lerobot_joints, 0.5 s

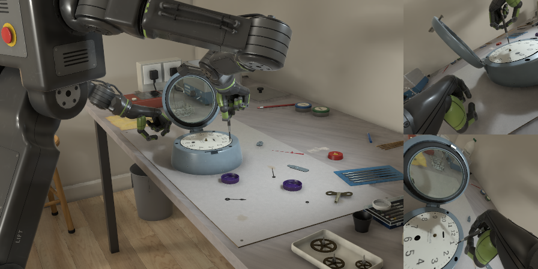R joints 62 62 -90 118 26 -50 65, 460 -216 126, 9 1 -100, 97 24 9, 0, tips 17 36 106, 19 53 108, 7 45 63, -10 43 56, -22 42 51. L joints 49 40 -96 98 -13 -25 93, 449 45 26, 16 -34 -93, -83 47 -31, 3, tips 17 -34 107, 18 -60 107, 6 -43 74, -10 -40 66, -21 -39 59. Torso joints 472. Base. Camera -638 -989 554, 74 59 -33, 61 -79 -4
{"right_j1.pos": 61.8, "right_j2.pos": 61.7, "right_j3.pos": -90.4, "right_j4.pos": 118.3, "right_j5.pos": 26.1, "right_j6.pos": -50.4, "right_j7.pos": 65.0, "right_grip.pos": 0, "right_thumb_x.pos": 16.8, "right_thumb_y.pos": 35.5, "right_thumb_z.pos": 106.3, "right_index_x.pos": 18.9, "right_index_y.pos": 52.8, "right_index_z.pos": 108.1, "right_middle_x.pos": 6.6, "right_middle_y.pos": 44.7, "right_middle_z.pos": 62.9, "right_ring_x.pos": -10.4, "right_ring_y.pos": 42.7, "right_ring_z.pos": 56.1, "right_little_x.pos": -21.7, "right_little_y.pos": 41.5, "right_little_z.pos": 51.2, "left_j1.pos": 49.1, "left_j2.pos": 40.3, "left_j3.pos": -96.5, "left_j4.pos": 98.3, "left_j5.pos": -13.4, "left_j6.pos": -25.1, "left_j7.pos": 92.5, "left_grip.pos": 3, "left_thumb_x.pos": 17.4, "left_thumb_y.pos": -33.9, "left_thumb_z.pos": 106.6, "left_index_x.pos": 18.3, "left_index_y.pos": -59.7, "left_index_z.pos": 107.4, "left_middle_x.pos": 6.1, "left_middle_y.pos": -43.4, "left_middle_z.pos": 74.2, "left_ring_x.pos": -10.0, "left_ring_y.pos": -40.2, "left_ring_z.pos": 66.2, "left_little_x.pos": -21.4, "left_little_y.pos": -39.3, "left_little_z.pos": 59.4, "t1.pos": 472.1, "forward.pos": 0.0, "left.pos": 0.0, "turn_left.pos": 0.0}

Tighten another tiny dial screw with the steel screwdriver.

{"right_j1.pos": 56.2, "right_j2.pos": 43.2, "right_j3.pos": -83.6, "right_j4.pos": 114.9, "right_j5.pos": 20.3, "right_j6.pos": -99.6, "right_j7.pos": 106.3, "right_grip.pos": 0, "right_thumb_x.pos": 19.1, "right_thumb_y.pos": 47.9, "right_thumb_z.pos": 99.7, "right_index_x.pos": 21.7, "right_index_y.pos": 40.3, "right_index_z.pos": 99.6, "right_middle_x.pos": 6.6, "right_middle_y.pos": 44.8, "right_middle_z.pos": 62.8, "right_ring_x.pos": -10.6, "right_ring_y.pos": 43.0, "right_ring_z.pos": 55.8, "right_little_x.pos": -21.2, "right_little_y.pos": 41.2, "right_little_z.pos": 51.7, "left_j1.pos": 49.1, "left_j2.pos": 40.2, "left_j3.pos": -96.5, "left_j4.pos": 98.3, "left_j5.pos": -13.4, "left_j6.pos": -25.1, "left_j7.pos": 92.5, "left_grip.pos": 3, "left_thumb_x.pos": 17.3, "left_thumb_y.pos": -33.7, "left_thumb_z.pos": 106.7, "left_index_x.pos": 18.2, "left_index_y.pos": -59.8, "left_index_z.pos": 107.5, "left_middle_x.pos": 6.0, "left_middle_y.pos": -43.3, "left_middle_z.pos": 73.4, "left_ring_x.pos": -10.0, "left_ring_y.pos": -40.2, "left_ring_z.pos": 66.2, "left_little_x.pos": -21.1, "left_little_y.pos": -39.3, "left_little_z.pos": 59.5, "t1.pos": 472.4, "forward.pos": 0.0, "left.pos": 0.0, "turn_left.pos": 0.0}
